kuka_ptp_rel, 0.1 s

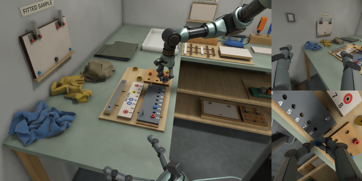R joints -14 48 103 46 -84 70, 363 -448 87, 1 0 -100, 49 -87 0, 8, tips 0 -13 145, 12 12 146, -12 13 146. L joints 5 7 86 91 -51 2, 593 102 230, 63 -77 -7, -77 -63 -5, 126, tips 0 75 145, 12 -74 147, -12 -74 147. Torso joints 855. Base. Camera 627 369 635, -10 -79 -60, -99 11 3

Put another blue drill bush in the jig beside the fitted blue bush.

R: PTP_REL {A1 2.70, A2 -5.31, A3 0.17, A4 -4.80, A5 -3.56, A6 -0.89}
R: GRIP(0.0)
L: PTP_REL {A1 -0.03, A2 -0.01, A3 0.05, A4 -0.03, A5 0.01, A6 0.02}
